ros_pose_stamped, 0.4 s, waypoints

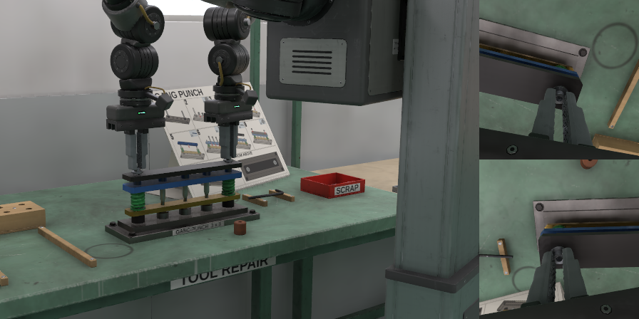R 424 -121 1010, 0 0 -100, 12 99 0, 10. L 496 98 1011, -1 0 -100, 29 96 0, 10. Base. Camera -500 1135 1293, 57 -80 -19, -81 -58 1
right_pose: {position: {x: 0.4238, y: -0.1209, z: 1.0096}, orientation: {x: -0.059, y: -0.998, z: 0.001, w: 0.001}}
right_gripper: {position: 0.0104}
left_pose: {position: {x: 0.4958, y: 0.0976, z: 1.0108}, orientation: {x: -0.147, y: -0.989, z: 0.002, w: 0.003}}
left_gripper: {position: 0.0105}
base: {forward: 0.0000, left: 0.0000, turn_left: 0.000}

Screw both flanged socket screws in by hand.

right_pose: {position: {x: 0.4232, y: -0.1215, z: 1.0094}, orientation: {x: -0.537, y: -0.843, z: 0.000, w: 0.001}}
right_gripper: {position: 0.0004}
left_pose: {position: {x: 0.4960, y: 0.0976, z: 1.0106}, orientation: {x: -0.607, y: -0.795, z: 0.002, w: 0.000}}
left_gripper: {position: 0.0000}
